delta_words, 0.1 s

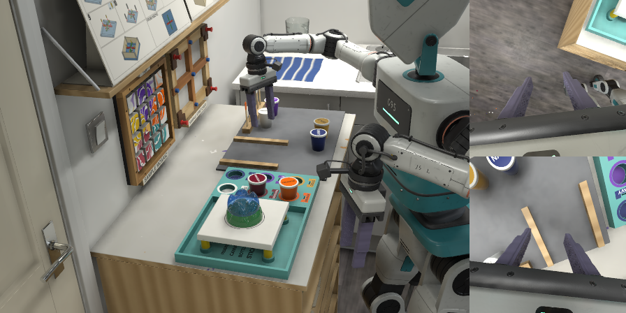R 50 834 1772, 7 99 -9, -73 -1 -68, 69. L 207 776 971, -10 100 -2, -17 0 98, 64. Base. Camera 953, -3 48 88, 100 6 0

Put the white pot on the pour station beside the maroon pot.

R right 6 down 4 away 67 tipaway 2 tipleft 1 L right 0 tipaway 0 B500500500
